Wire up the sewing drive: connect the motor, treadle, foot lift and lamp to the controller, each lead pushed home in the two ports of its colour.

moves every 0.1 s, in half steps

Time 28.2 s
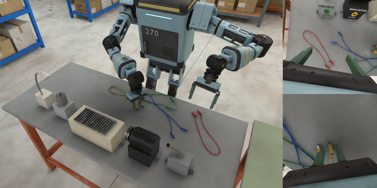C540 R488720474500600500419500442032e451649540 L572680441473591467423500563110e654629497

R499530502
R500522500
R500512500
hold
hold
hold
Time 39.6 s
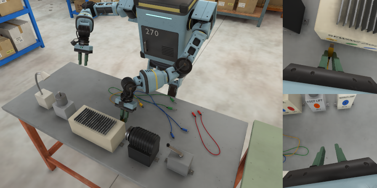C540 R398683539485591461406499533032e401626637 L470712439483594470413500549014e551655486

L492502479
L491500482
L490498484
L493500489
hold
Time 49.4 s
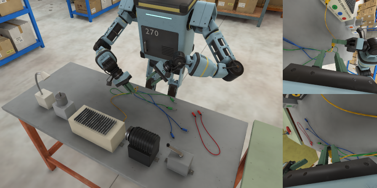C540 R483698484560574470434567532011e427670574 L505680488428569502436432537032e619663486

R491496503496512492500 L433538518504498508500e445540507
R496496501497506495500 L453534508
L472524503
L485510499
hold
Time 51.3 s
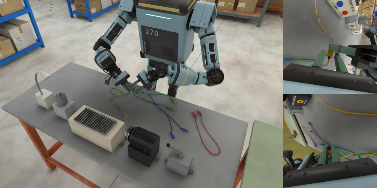C540 R481698485561571465438571535011e426672577 L482697490425566503438429535032e600675490

hold
hold
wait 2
L500500500499500502468
hold
hold
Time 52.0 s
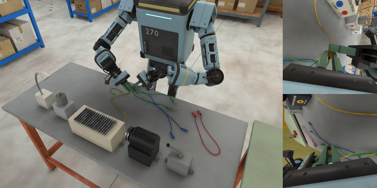C540 R481698485561571465438571535011e426672577 L482697490425566503439429535015e600676490

L500500500
hold
hold
R500500500500500500521
hold
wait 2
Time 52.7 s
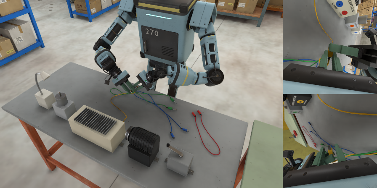C540 R481698485561571465438571535032e426672577 L482697490425566503439429535014e600676490

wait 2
R495496503
R487484508
R469468517499500502500
R450452530501500504500
R431454543501502509500 L500500494499500497500
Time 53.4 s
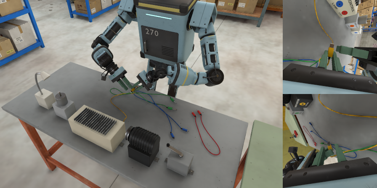C540 R475691489560572465437570535032e422669580 L482697490425566503439429535014e600676490

R417468553503502518500 L502502482498500493500
R408484560503502524500 L502504461494500487500
R405490563503504528500 L502506437489500482500
R405496565502502532500 L502508418487500477500
R407496564502502532500e461454567 L504510406485500474500
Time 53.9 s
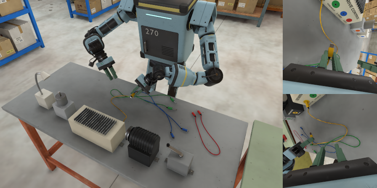C540 R451686505541584465424553538032e409659597 L483698477434575498430440540014e595670485

R407496564500502532500e464452570 L504510400486500472500
R405496563500500532500 L504508400484500472500
R405496565500498532500 L507510401482500471500
R405494563498498533500 L512506401482498471500
R405494565498498533500 L517508403483498469500
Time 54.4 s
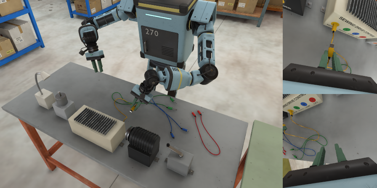C540 R425685523514592464412528538032e402646617 L485700450456589486418467546014e583660477

R405494565498498533500 L524506407483500469500e459456482
R408494562496496530500 L530502417484500472500
R415496560497496528500 L534500429485500474500
R429498550498496525500 L532504447488500479500
R449496534498496518500 L523500463490500484500
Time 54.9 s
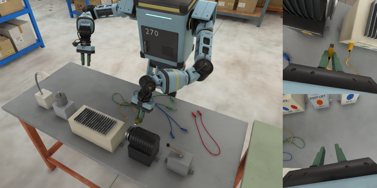C540 R401683539490592461406504534032e401630637 L492701429479594473413495549014e575651474

R471496518499498510500 L513500479494500492500
R489500507499500504500
hold
hold
hold
hold
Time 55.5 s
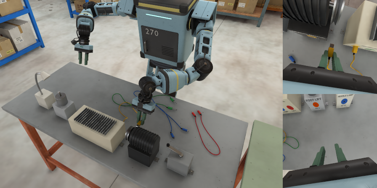C540 R398683542485591460406499534032e402627640 L494701427483594471413499549014e575650474

L510506495
L524516491
L539526483
L552534475
L559540473501498498500
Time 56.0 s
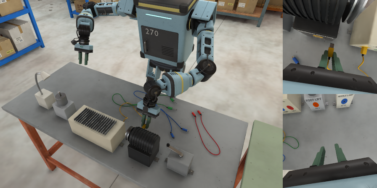C540 R398683542485591460406500534032e402627640 L502706423483594471413499549014e581652474

L557538473
L535526470500500500500
L513516466
L497506472
L490500478
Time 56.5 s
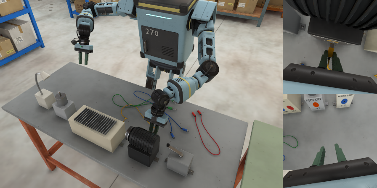C540 R398683542485591460406500534032e402627640 L510713415483594471413499548014e583654474

L491498482
L492498485
L493500489
hold
hold
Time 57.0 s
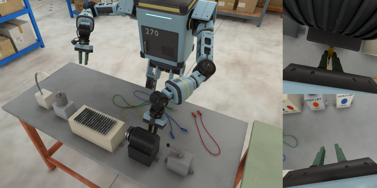C540 R398683542485591460406500534032e402627640 L508712413483594471412499548014e579653474

L493500489
L491500482
L488502479497500501500
L488502479
L487502477
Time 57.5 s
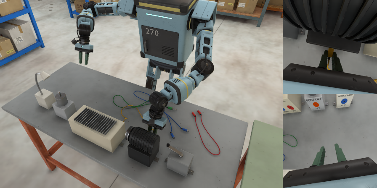C540 R398683542485591460406499534032e402627640 L508712412484595472413500549014e576652474

L488502479
L491502482
L494502487497500501500
L496502492e505494497
L497502497
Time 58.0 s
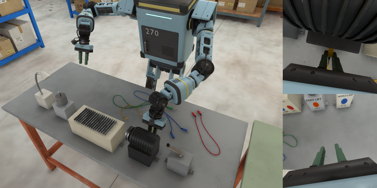C540 R398683542485591460406500534032e402627640 L508712412484595472413500549014e577652474

L498502499
hold
hold
L496502499499500502518
hold
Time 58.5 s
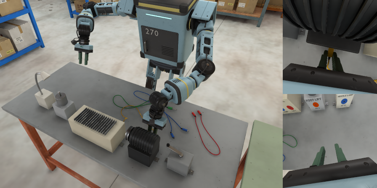C540 R398683542485591460406500534032e402627640 L508712411483594471413500549023e578652474

hold
hold
hold
hold
hold
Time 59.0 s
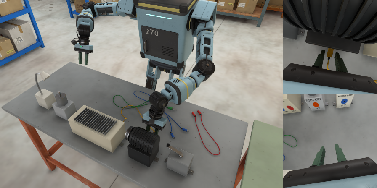C540 R398683542485591460406500534032e402627640 L507713411483594471413499549032e578652474

L503486503
L507468511
L517450527500496500500
L527444547500492500500
L536460571500484500500
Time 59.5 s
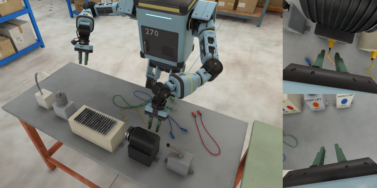C540 R398683541485591460406500534032e402627640 L512702419484594470411500545032e587650472

L542484590500474500500
L544500597502468501500e560514509
L541506598502464501500e549514512
L541510600500464500500e537520514
L540510602501464498500e530524518
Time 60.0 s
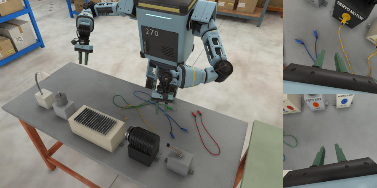C540 R398683541485591460406500534032e402627640 L523703446494594466401500516032e602654475

L542510602503462499500e523526518
L541508600502462501500e519526519
L543512600500462500500e514530521
L542508602500462500500e510532522
L540508602503462499500e503524516
